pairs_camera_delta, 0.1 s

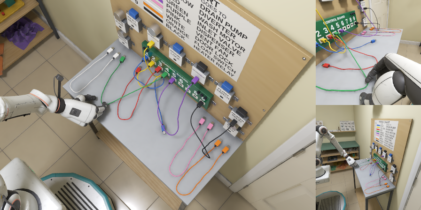R -269 -16 1466, 26 -23 94, 84 54 -10, 17, tips 21 41 176, 25 96 179, 6 62 106, -14 57 94, -30 55 85. Base. Camera 1368, -1 -38 -92

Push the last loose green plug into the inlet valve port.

position x=-2 y=+2 z=+2 rotation rx=-0.2 ry=-0.4 rz=+0.3 grip=-2 thumb thumb_x=+0 thumb_y=+0 thumb_z=+0 index index_x=-3 index_y=-4 index_z=-1 middle middle_x=+0 middle_y=+0 middle_z=+0 ring ring_x=+0 ring_y=+0 ring_z=+0 little little_x=+0 little_y=+0 little_z=+0 | base forward=+0 left=+0 turn_left=+0.0
